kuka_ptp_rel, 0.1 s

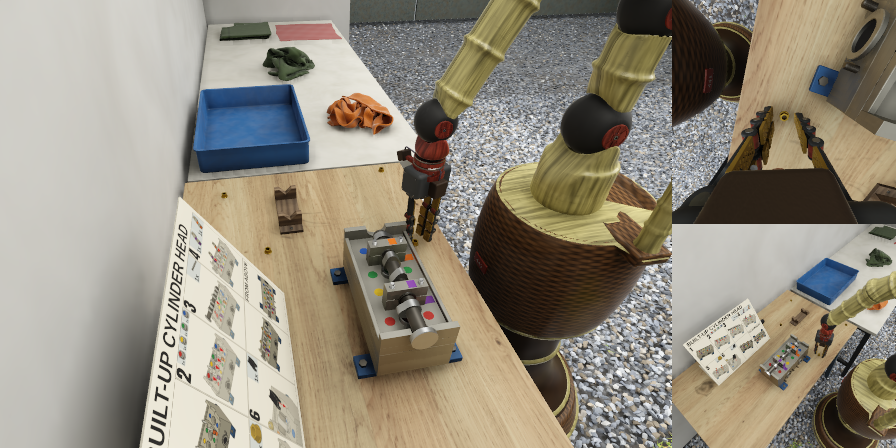R joints -1 -6 39 120 0 27 -110, 395 11 33, 0 0 -100, 93 36 0, 34. Torso joints 161. Base. Camera 722 709 659, -15 -76 -63, -98 18 1

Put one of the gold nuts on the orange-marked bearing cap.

PTP_REL {A1 0.07, A2 0.23, A3 0.15, A4 -0.13, A5 0.01, A6 -0.27, A7 -0.08}
GRIP(25.2)
